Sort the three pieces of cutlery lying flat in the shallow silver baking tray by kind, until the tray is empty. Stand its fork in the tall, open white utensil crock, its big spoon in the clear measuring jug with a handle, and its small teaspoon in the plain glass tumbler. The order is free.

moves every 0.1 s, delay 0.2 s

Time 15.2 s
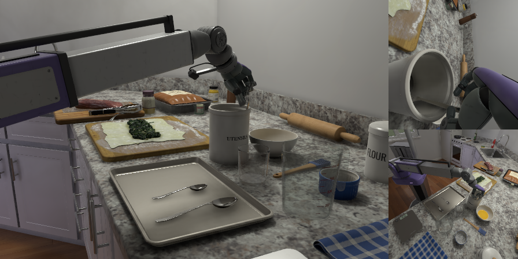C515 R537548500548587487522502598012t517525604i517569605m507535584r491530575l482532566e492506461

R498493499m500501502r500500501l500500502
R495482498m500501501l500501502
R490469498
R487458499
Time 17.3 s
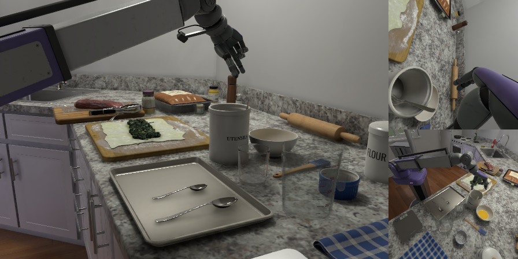C515 R530524500548587487522502598093t517491622i523602619m506603623r491531578l482533570e486485460

R492502483499497503500t498507500i500496502m500494500
R485505468499493506500t498510500i500493503m500491500
R480509458498491509500t499511500i500491503m500489500
R478514455498490510500t500511500i500492502m500489500
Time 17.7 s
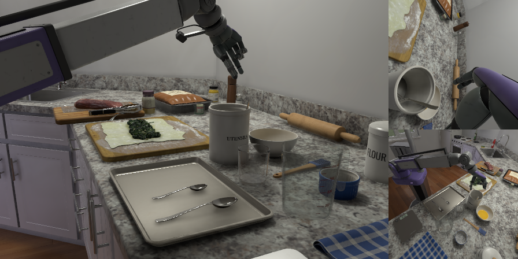C515 R528525496547588488519504598091t516495622i524601620m506601623r491531578l482533570e485485458

R479522457498490511500t500511500i500491502m500489500
R480529460498490511500t500510500i500490501m500489500
R482535465497490511500t500507500i500489501m500489500
R482538467497490510500t500506500i500489500m500489500
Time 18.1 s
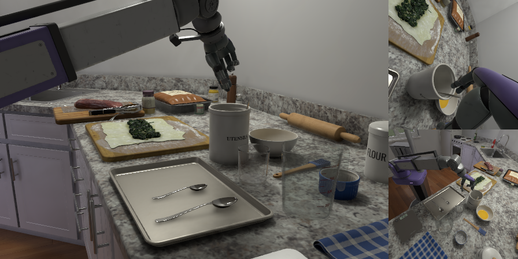C515 R518534477535593492503508600062t515510622i523588623m506586623r491531578l482533570e485491438

R483539467497490510500t500505500i500490500m500489500
R483540468498490511500t500505500i500493500m500489500
R484540469498490511500t500506500i500493500m500494500
R483541469498490511500t500507500i500492500m500494500
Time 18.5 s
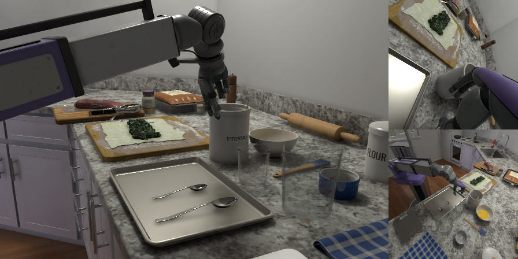C515 R511550464523597492488511599042t515517622i523575623m506572623r491531578l482533570e486503426

R483540469497490510500t500507500i500492500m500495500
R484538470497490510500t500508500i500494500
R485534473498491509500t500505500
R488529477499493508500t500505500
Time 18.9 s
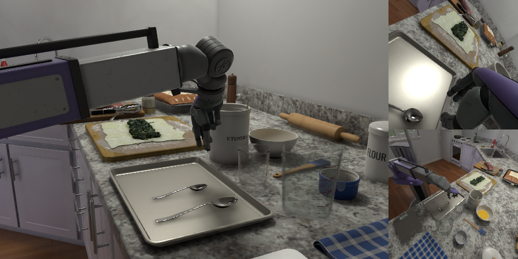C515 R504567452511599492472511595026t515525622i524566623m506565623r491531578l482533570e488517417

R492517486499496505500t500504498i500497499m500498499r500500499
R497506495t500503500i500499500m500500499
R499500499m500501500
hold
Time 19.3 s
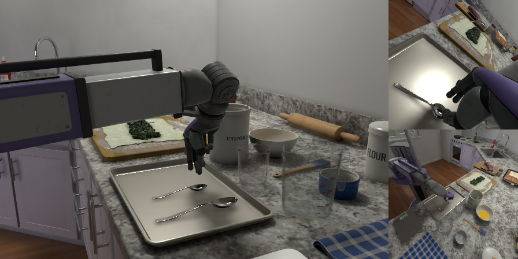C515 R500575446504600491465509593019t516530622i523563623m506564623r491531578l482533570e490524413

hold
R499508501500498500500
R499517502500496500500
R499520503500495500500
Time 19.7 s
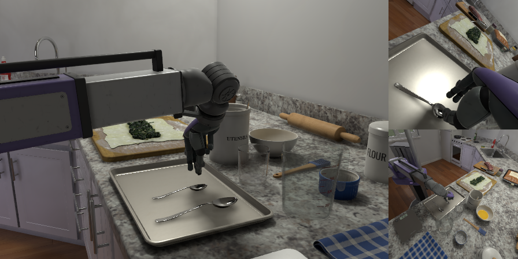C515 R500576447504600491464510593019t516530622i524564623m506565623r491531578l482533570e490525414

R499517502500496500500
R499513501
R499509499
R499505499
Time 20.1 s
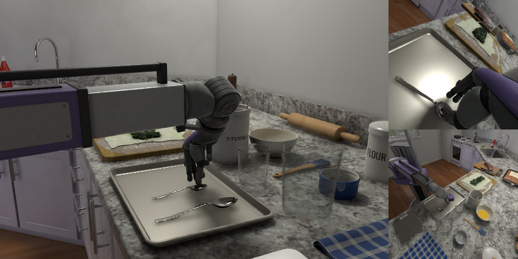C515 R500583448504600491459510591019t516531622i524564623m506565623r491531578l482533570e491530415

R499502499
hold
hold
hold
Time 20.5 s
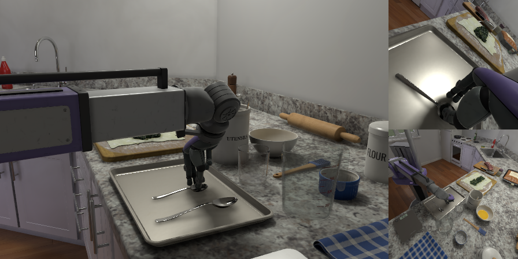C515 R500586448504600491459510591019t516531622i524564623m506565623r491531578l482533570e491533415

Rt499505500i500495499m500496500
Rt499506500i500494499m500495500
Rt500506500m500495500
Rt500506500m500495500
Rt500506499i500496499m500495500
Rt500506499i500496499m500494500
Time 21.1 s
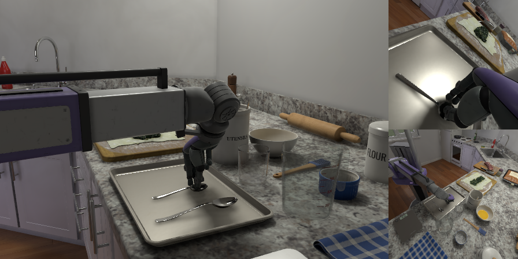C515 R500586448504600491459510591007t515537623i524558622m506559623r491531578l482533570e491532415

Rt500506499i500496499m500496500
Ri500499500m500500499
Rt501506498i499499500m500496498
Rt502511495i499496499m500493497r500499496l501499497
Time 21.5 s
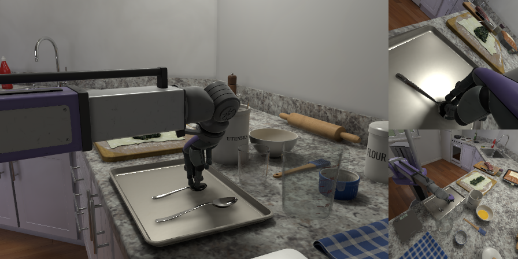C515 R500585448504600491459510591001t514540623i524555621m506556624r491531578l482533570e491532415

Rt502515493i499494498m499491496
Ri499494498r500499496l502499496
Rt503514494i499494498m499491496r500499496l502500496
R500499499r500499496l502500496
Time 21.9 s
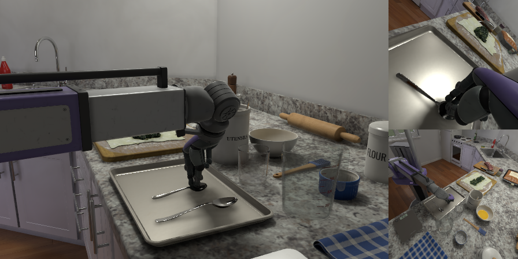C515 R500585448504599491459510591000t514542622i524554621m506555623r491531576l482532567e491532415

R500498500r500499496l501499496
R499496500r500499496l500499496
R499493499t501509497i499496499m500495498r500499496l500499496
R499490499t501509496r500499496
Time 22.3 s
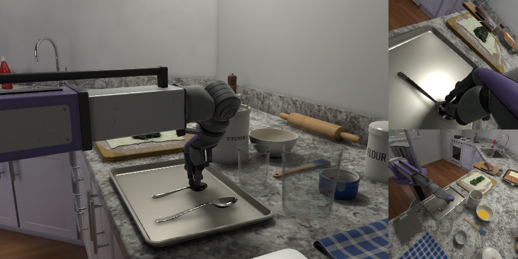C515 R500585448504600491459510591000t515542621i524554621m506554623r492529571l484531561e491532415

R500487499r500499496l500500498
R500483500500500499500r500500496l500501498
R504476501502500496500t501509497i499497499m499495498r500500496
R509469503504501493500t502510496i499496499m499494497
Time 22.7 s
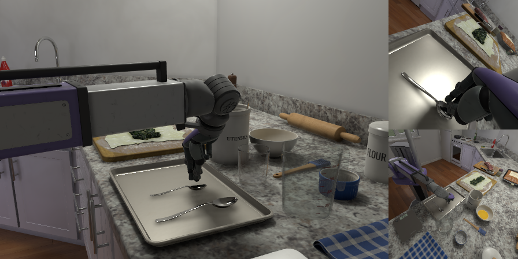C515 R500581448504600491459510591000t515545621i523553621m506552622r492528567l483530558e491529415

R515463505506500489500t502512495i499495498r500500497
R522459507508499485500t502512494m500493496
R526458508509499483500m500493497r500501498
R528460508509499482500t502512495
